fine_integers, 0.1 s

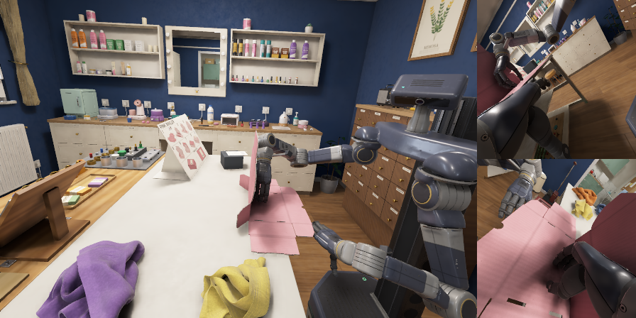R 549 -30 818, 0 0 -100, 13 99 0, 35, tips 15 22 125, 21 72 125, 3 72 125, -12 73 122, -27 75 109. L 352 149 710, 10 -42 -90, -21 88 -43, 96, tips 15 37 106, 21 -129 107, 4 -131 108, -13 -131 105, -31 -124 85. Base. Camera 667 796 1251, 0 -95 -32, -100 -1 5
54932,-2971,81759,2025,31322,5,3500,1505,2211,12453,2054,7195,12533,333,7226,12545,-1242,7289,12192,-2746,7478,10910,35218,14915,70993,-3530,29943,-6851,9600,1496,3651,10624,2092,-12947,10732,404,-13071,10783,-1252,-13054,10461,-3056,-12392,8483,0,0,0

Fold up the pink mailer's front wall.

54945,-3047,80318,2000,31352,-123,3869,873,2136,12402,2071,7619,12601,324,7368,12624,-1245,7281,12194,-2791,7522,10901,36765,14785,73101,-3556,29912,-6868,9600,1486,3651,10623,2085,-12912,10727,457,-13074,10789,-1256,-13064,10455,-3030,-12410,8431,-2,0,6
